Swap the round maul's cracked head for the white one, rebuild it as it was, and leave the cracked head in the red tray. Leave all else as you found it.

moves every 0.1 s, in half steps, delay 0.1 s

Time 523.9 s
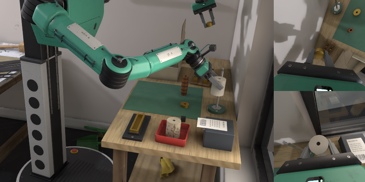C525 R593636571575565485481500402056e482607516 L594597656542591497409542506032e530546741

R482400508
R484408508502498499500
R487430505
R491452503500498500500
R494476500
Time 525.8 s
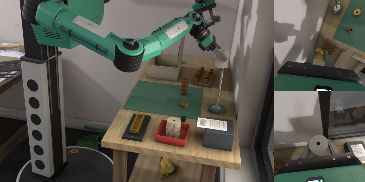C525 R600615589575564487483500401056e494596531 L594597656542591497409542506032e530546741

R512514523
R501518508
R497520499
R497518497
R495510498
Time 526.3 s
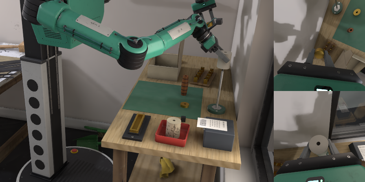C525 R603620593576564487483500401056e495598535 L594597656542591497409542506032e530546741

R496502499
hold
hold
R496512499
R496532499
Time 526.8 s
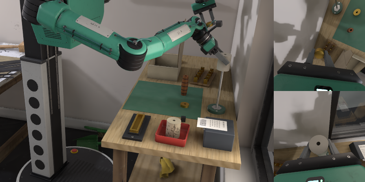C525 R603622593576564487483500401056e494599535 L594597656542591497409542506032e530546741

R497554499
R497568499
R496578499
R496580499
R496580499
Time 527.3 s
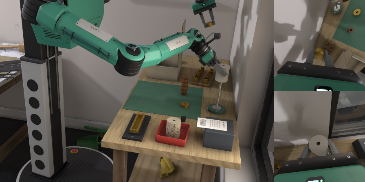C525 R603639593575564487483500401056e492608537 L594597656542591497409542506032e530546741

R497580499
R497580499
R496580499
R496570499
R496560499
